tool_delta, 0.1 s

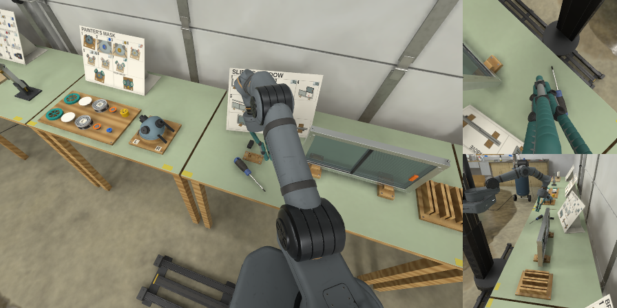R 150 730 498, 32 86 -40, -42 -25 -87, 10. Base. Camera 880, 0 82 57, 100 0 0

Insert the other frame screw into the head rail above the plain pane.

R529498477504529477490 B500500500
